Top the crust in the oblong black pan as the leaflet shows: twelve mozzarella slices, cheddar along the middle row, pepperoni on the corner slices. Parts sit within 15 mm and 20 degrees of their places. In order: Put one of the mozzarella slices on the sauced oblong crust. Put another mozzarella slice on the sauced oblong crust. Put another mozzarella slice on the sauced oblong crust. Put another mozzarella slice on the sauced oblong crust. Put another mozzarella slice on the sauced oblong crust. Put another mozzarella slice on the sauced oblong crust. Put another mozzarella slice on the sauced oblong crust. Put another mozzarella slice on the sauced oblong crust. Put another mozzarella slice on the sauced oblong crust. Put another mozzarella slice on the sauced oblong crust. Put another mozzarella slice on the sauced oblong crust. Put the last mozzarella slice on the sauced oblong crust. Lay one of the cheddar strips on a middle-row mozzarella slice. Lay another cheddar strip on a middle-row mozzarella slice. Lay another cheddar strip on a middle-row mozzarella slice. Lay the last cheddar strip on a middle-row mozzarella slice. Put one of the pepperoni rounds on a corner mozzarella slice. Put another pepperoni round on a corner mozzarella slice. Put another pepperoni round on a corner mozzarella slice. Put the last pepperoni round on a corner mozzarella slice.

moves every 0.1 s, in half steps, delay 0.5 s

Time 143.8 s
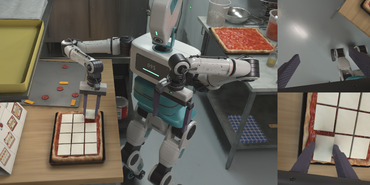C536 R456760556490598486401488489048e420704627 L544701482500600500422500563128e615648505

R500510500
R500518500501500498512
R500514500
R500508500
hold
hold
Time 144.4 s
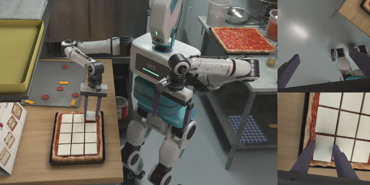C536 R457762555490598484402488487048e420705626 L544701482500600500422500563128e615648504

hold
R499484502
R498470506
R485470527500502500500
R468478549503502500505
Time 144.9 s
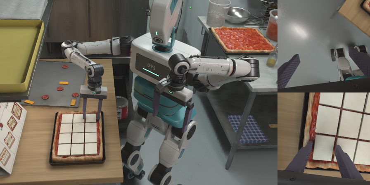C536 R457765555491598485401489487060e421707627 L544701482500600500422500563128e615648504

R455488573505502497500
R446494586505502497500e508484610
R444500592505502497500
R444500592505504497500
R443500593505504497500
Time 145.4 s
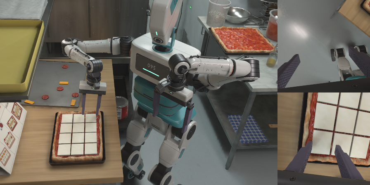C536 R454759559491598485401489488060e420704630 L544701482500600500422500563128e615648504

R443502593505502497500
R444510592505502497500
R445518590507504498500
R445522590
R444522589504502498500
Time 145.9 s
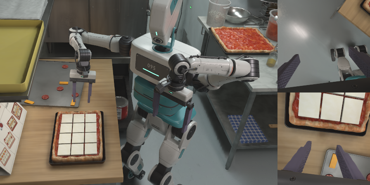C536 R439758583494599490401492490065e424701659 L544701482500600500422500563128e615649505

R444518592505502497500
R444510592507502498500
R444504592507502498500e538496533
R447502589505504497500
R453506576
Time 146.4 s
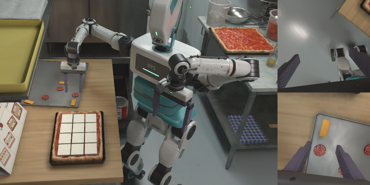C536 R424762608496600494400496492065e439698685 L544701482500600500422500563128e615649505

R464510559504502498500
R476510537
R486510519
R495506509
R500502503502500501500
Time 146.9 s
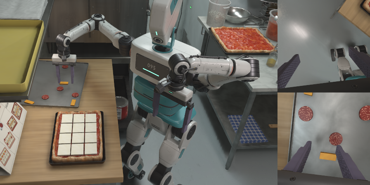C536 R409764633500600498400500494065e451695696 L544701482500600500422500563128e615648504

hold
hold
R501514498500500500497
R501526498500500500496
R500528497
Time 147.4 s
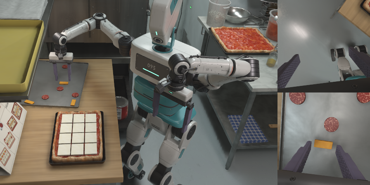C536 R404767641500600499400500495065e453694698 L544701482500600500422500563128e615648504

R498522499500500500497
R500514500
R500506500500500500497
hold
R500502500500500500497
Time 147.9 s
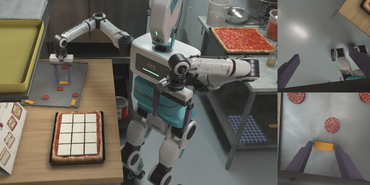C536 R405770640500600500400500495061e453694697 L544701482500600500422500563128e615648505

hold
R500500500500500500497
hold
hold
R500500500500500500497
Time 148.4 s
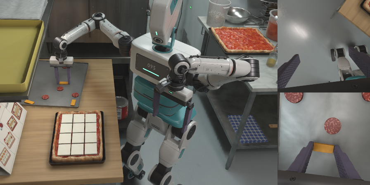C536 R405773640500600500400500495052e452694697 L544701482500600500422500563128e615648505

hold
hold
hold
R500502500500500500497
R500502500500500500496
hold
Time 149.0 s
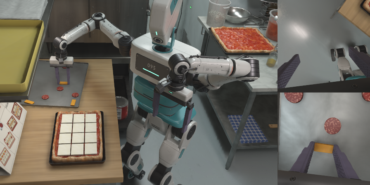C536 R405773640500600500400500495048e452694697 L544701482500600500422500563128e615648505

hold
R500486500
R501470496500502500500
R508460475500510500500
R516462451500518500500
R523476425502524501500
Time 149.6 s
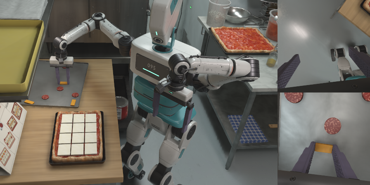C536 R405773640500600500400500495044e452694697 L544701482500600500422500563128e615648505

R529490406500530500500
R533494399500532500500
R531492397500530500500
R533484399498530499500
R533478399498532499500
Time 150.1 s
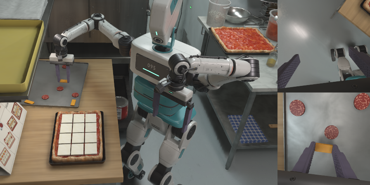C536 R407765633500600500400500505044e450694696 L544701482500600500422500563128e615648505

R533476399500532500500e446514413
R531480400500532500500e453510408
R533490399498532499500e461508405
R531498397498532499500e468508400
R531500397500530500500e475504398
